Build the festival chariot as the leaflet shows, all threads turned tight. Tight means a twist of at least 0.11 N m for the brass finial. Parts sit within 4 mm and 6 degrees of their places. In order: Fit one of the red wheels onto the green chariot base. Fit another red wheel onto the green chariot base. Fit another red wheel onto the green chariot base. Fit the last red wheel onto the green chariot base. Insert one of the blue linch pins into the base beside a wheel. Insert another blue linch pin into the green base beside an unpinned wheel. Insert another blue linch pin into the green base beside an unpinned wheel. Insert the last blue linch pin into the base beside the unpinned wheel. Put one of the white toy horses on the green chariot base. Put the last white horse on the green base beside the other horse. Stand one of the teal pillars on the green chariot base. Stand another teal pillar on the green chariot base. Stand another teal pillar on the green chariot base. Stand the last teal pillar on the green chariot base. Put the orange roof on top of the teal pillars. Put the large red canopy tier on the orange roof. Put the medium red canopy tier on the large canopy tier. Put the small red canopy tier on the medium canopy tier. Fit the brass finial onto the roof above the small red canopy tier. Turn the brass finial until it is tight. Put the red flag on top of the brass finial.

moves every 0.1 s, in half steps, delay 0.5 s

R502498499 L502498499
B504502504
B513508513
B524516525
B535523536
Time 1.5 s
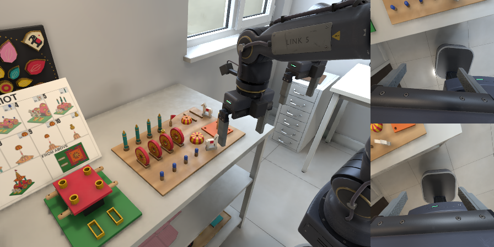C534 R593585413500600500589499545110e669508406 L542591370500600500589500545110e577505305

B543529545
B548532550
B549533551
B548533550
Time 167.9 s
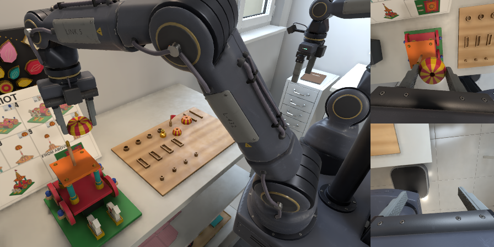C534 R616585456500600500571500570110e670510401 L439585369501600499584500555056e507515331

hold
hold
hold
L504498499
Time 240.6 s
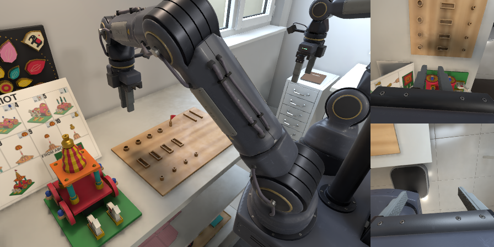C534 R616585457500600500571499570110e670511401 L464596413500600500568500427022e503520346

L555548584
L553552584
L550554581500498500500
L544554571
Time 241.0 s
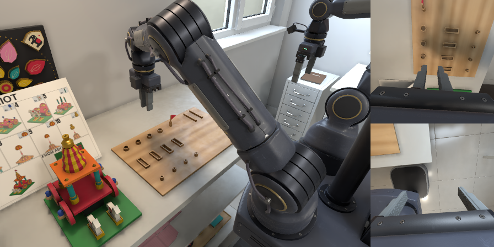C534 R616585457500600500571499570110e670511401 L476606431500600500568500427022e502526361

L531550547
L515538522e497530520
L505518505e493514504
L500506500502500499500e498504500
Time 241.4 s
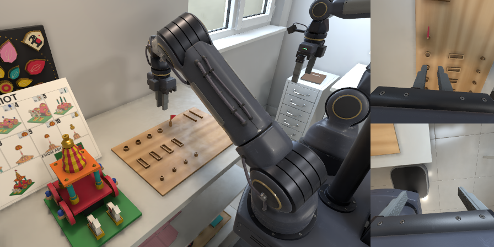C534 R616585457500600500571499570110e670511401 L487617450500600500569500428022e505534377

Le500500498
hold
hold
hold
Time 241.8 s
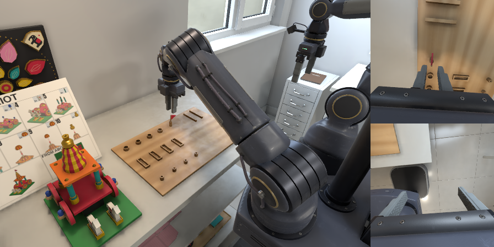C534 R616585457500600500571500570110e670510401 L494628461500600499570500428022e507544388

L499498496
hold
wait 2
L500510498
L500522498
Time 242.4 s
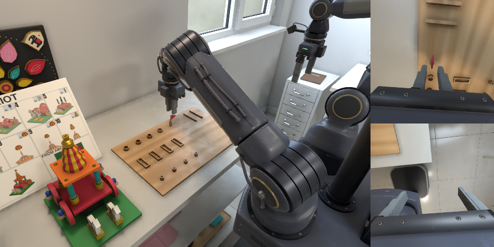C534 R616585457500600500571500570110e670510401 L494629461500600500570500428022e507544388

L500532498
L500538498
L500532498
L500522498
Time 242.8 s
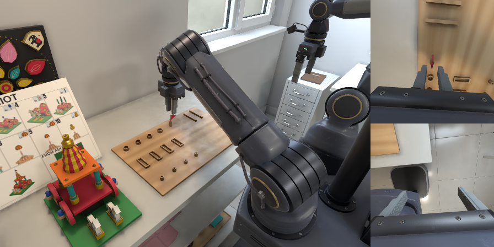C534 R616585457500600500571500570110e670510401 L494629461500600500570500428022e507544388

L500510498
hold
hold
L500498498500498502478
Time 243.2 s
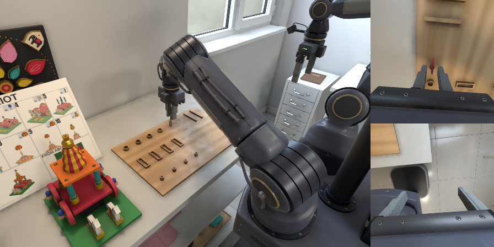C534 R616585457500600500571500570110e670510401 L494636461500600500570500428022e506547389

hold
L500498498500500500500
hold
hold
hold
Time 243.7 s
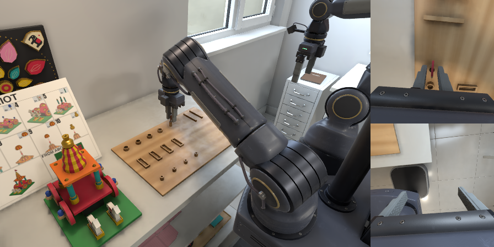C534 R616585457500600500571500570110e670510401 L494639461500600500570500428022e506548390

hold
hold
L500476498
L501450496
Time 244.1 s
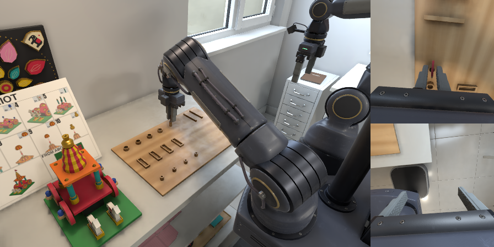C534 R616585457500600500571500570110e670510401 L494638461500600500570500429010e506548390

L496424491
L490412481
L479408462
L469414445
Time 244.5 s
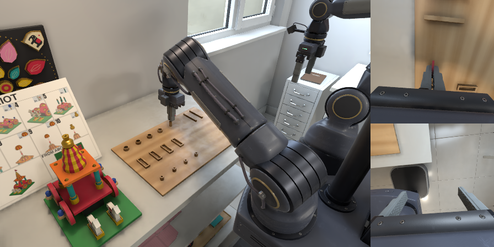C534 R616585457500600500571500570110e670510401 L494638461500600500570500429003e506548390

L459424432
L454430422
L453440418
L451446415
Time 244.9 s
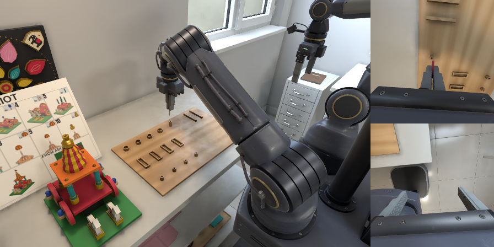C534 R616585457500600500571500570110e670510401 L493622459499600500570501429003e507541386

L450450413
L448454413
L446456410
L446460410500500500500
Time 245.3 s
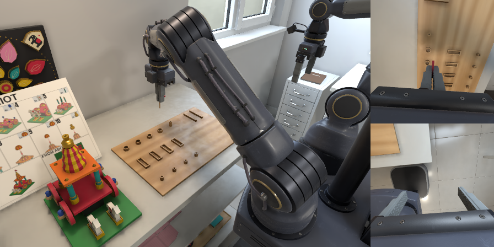C534 R616585457500600500571500570110e670510401 L483605444500600500570501429003e505530372

L447460408
L447462408
L446464410
L446466410
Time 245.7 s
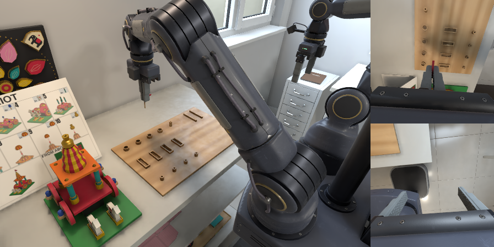C534 R616585457500600500571500570110e670510401 L472595425500600500570501429003e504522356

L447464408
L446466410
L446468410
L446470410
